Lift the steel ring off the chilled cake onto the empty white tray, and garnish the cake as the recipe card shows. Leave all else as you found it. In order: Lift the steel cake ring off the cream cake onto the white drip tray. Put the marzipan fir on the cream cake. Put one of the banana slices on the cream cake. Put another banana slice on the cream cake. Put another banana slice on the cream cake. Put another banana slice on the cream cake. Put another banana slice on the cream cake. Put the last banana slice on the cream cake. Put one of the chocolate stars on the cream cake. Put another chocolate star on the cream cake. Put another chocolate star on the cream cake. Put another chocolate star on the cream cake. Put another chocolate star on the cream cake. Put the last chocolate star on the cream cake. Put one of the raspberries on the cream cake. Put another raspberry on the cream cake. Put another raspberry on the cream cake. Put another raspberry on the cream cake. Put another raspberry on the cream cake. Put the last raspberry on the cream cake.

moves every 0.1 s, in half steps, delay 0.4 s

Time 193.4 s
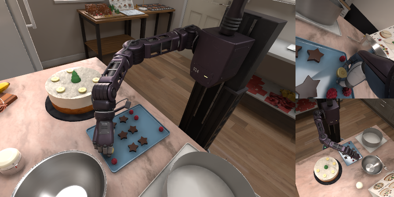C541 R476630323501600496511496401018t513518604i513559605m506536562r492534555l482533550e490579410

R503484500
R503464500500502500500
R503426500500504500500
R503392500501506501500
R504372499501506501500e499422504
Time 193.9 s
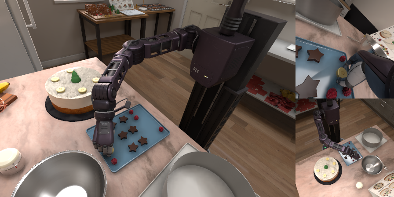C541 R476630323501600496511496401017t513518604i513558605m506536559r491534553l482534548e490579410

R503372503500506500500e500424503
R495380520500512500500e496428521
R485396544500518500500e488438547
R470434577500528500500e477452581
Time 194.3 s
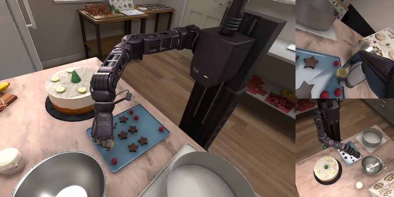C541 R476617323500600497509497400016t513518604i513558605m506536559r491534553l482534548e489572412

R459468602500534500500
R451492617500538500500
R451498620500538500500
R454500617500538500500e493490610
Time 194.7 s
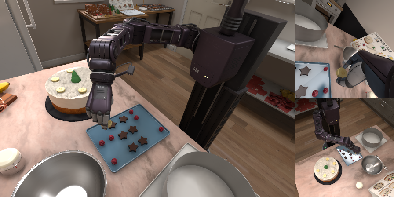C541 R475594327500600497501497400016t513519604i513558605m506536559r491534553l482534548e488557416

R454500617501538499500e502490607
R454498617501538499500
R454498617501538499500
R454500617501538501500
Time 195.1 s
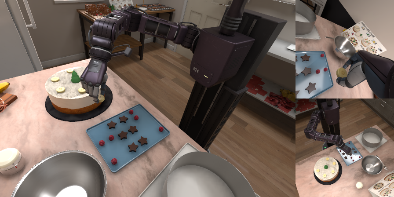C541 R465590348499600496476496403016t513519604i513558605m506536559r491534553l482534548e483553438

R452498618501538501500
R454498617500536500500e524506579
R452498618501538499500e528508577
R452498615501538501500e529510570
